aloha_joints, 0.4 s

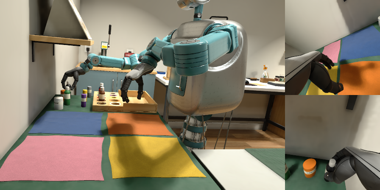R joints 53 33 -38 70 44 -49 49, 681 -258 858, 17 47 -87, 94 -35 0, 24, tips 16 26 125, 21 65 125, 4 65 125. L joints 79 45 -85 139 43 -115 119, 402 203 930, 0 0 -100, -82 -57 0, 60, tips 15 -10 124, 21 -85 125, 4 -84 125. Torso joints 287. Base. Camera 570 1006 1131, -24 -94 -22, -97 23 9
[1.378, 0.789, -1.482, 2.424, 0.744, -2.012, 2.073, 0.62, 0.015, -0.010, 0.124, 0.021, -0.085, 0.125, 0.004, -0.084, 0.125, 0.929, 0.572, -0.670, 1.214, 0.763, -0.863, 0.863, 0.25, 0.016, 0.026, 0.125, 0.021, 0.065, 0.125, 0.004, 0.065, 0.125, 0.287, 0.000, 0.000, 0.000]

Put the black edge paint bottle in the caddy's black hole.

[1.378, 0.789, -1.481, 2.425, 0.745, -2.013, 2.074, 0.62, 0.015, -0.010, 0.124, 0.021, -0.085, 0.125, 0.004, -0.084, 0.125, 0.857, 0.662, -0.673, 1.476, 0.703, -0.958, 1.031, 0.09, 0.016, 0.038, 0.122, 0.021, 0.060, 0.123, 0.004, 0.059, 0.123, 0.287, 0.000, 0.000, 0.000]
